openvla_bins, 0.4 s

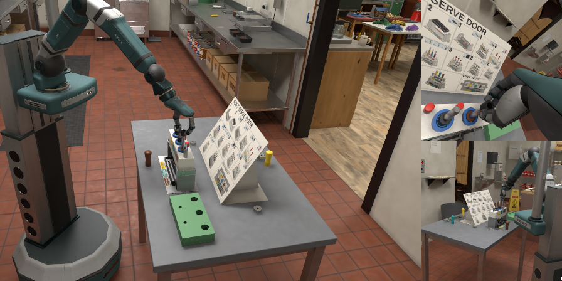R -102 -37 1352, -4 88 48, 91 23 -34, 15, tips 16 30 124, 21 60 125, 4 59 125. Base. Camera 1714, 7 -87 -49

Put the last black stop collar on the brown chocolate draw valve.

127 135 132 128 128 128 1 128 128 128 128 128 128 128 128 128 128 128 128
